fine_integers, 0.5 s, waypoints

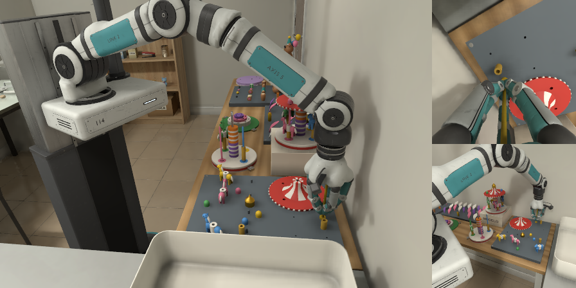R 736 151 36, 0 0 -100, -64 77 0, 0, tips 0 -7 147, 8 -2 149, 5 8 147, -6 7 148, -7 -2 148. Base. Camera 908 -453 533, -56 68 -46, 79 61 -7
73603,15082,3641,-10744,29483,-56,49,0,-702,14715,768,-229,14892,472,767,14713,-579,651,14784,-739,-204,14823,0,0,0

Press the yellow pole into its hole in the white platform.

73522,15189,5743,-10762,29515,-5,837,0,919,13717,-1622,491,13178,-720,-1073,13125,819,-1150,13183,1659,394,13024,-20,14,2
